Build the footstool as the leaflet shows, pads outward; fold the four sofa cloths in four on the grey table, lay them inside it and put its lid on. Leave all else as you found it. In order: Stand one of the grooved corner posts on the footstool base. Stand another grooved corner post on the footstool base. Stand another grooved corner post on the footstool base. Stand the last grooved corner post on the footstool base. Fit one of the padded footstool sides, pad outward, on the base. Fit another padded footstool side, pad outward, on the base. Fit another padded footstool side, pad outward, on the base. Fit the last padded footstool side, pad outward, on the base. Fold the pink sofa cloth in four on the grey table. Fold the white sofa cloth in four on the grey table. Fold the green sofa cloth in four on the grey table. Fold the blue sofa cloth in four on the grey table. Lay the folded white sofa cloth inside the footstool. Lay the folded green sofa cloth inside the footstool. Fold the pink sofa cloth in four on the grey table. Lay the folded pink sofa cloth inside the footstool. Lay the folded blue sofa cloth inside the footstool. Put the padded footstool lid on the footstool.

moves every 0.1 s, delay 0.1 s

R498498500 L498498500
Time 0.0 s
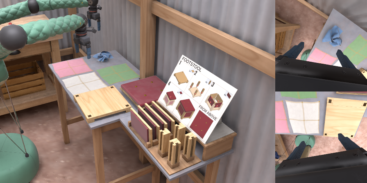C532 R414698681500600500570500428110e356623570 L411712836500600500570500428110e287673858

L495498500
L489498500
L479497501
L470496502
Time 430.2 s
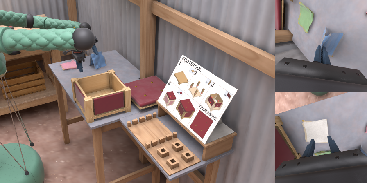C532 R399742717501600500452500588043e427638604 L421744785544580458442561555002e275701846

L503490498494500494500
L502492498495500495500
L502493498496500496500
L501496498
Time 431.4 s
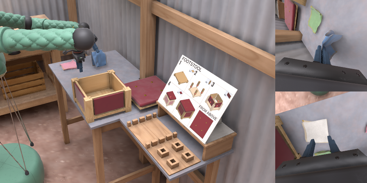C532 R399742717501600500452500588043e427638604 L423741785551571451448571548002e273704846

hold
hold
hold
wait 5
L498500501
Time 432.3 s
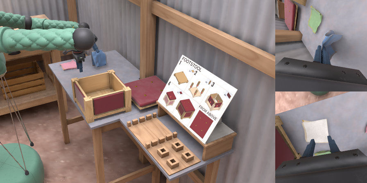C532 R399742717501600500452500588043e427638604 L423741785551571451448571549002e273704846

L496502503
L494505505
L492506506
L489506509
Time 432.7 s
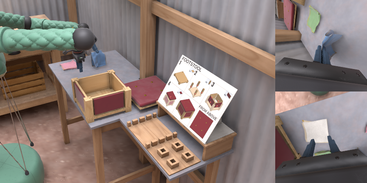C532 R399742717501600500452500588043e427638604 L421743787551571451448571548002e270705847

L486506512
L485506513
L486506512e491499503
L487507511e492500502
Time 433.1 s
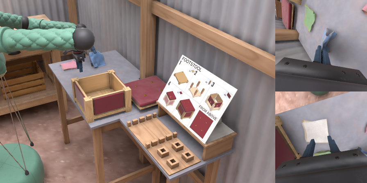C532 R399742717501600500452500588043e427638604 L415746792551571451448571549002e264704849

L487509511
L487511510
L488511511
L489512509
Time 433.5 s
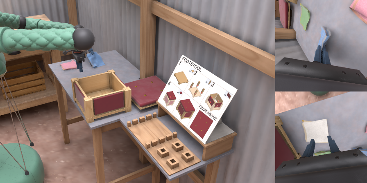C532 R399742717501600500452500588043e427638604 L410751797551571451449571549002e258705850

L489513509
L489514509
L489513509
L490513508
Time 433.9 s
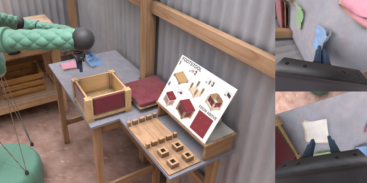C532 R399742717501600500452500588043e427638604 L405758801551571451448571549002e253706850

L490513508
L490512507
L491509506
L494506505
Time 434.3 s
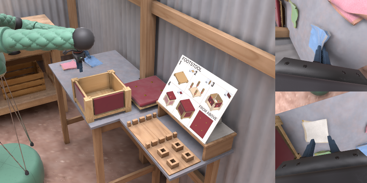C532 R399742717501600500452500588043e427638604 L402763805551571451449571548002e249708850

L496504503
hold
hold
hold
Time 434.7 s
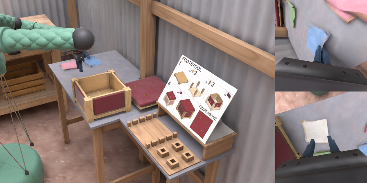C532 R399742717501600500452500588043e427638604 L401764806551571451448571548002e248708850

hold
hold
L500498498
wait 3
L499499499501500500515
hold
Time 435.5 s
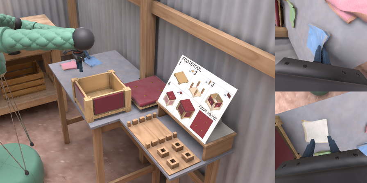C532 R399742717501600500452500588043e427638604 L401764806551571451448571549002e248708850

L500498498
hold
hold
hold
